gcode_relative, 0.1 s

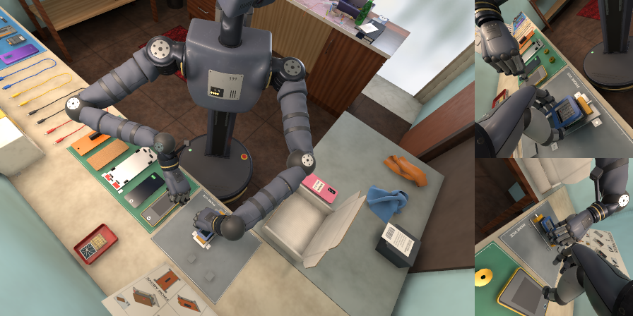R 487 -127 92, 33 -25 -91, 59 81 0, 31, tips 15 15 124, 15 79 125, 7 44 74, -10 40 66, -21 39 59. L 560 16 52, 10 6 -99, 58 80 11, 44, tips 15 -16 125, 21 -75 125, 4 -76 125, -13 -75 122, -27 -71 109. Base. Camera 777 10 958, -49 8 -87, -7 99 13

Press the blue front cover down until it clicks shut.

T1 G91 G1 X0.0 Y0.0 Z0.0 A0.0 B0.0 C0.0 S31.5
T2 G91 G1 X-0.5 Y2.7 Z-0.8 A-0.2 B0.1 C0.0 S29.2
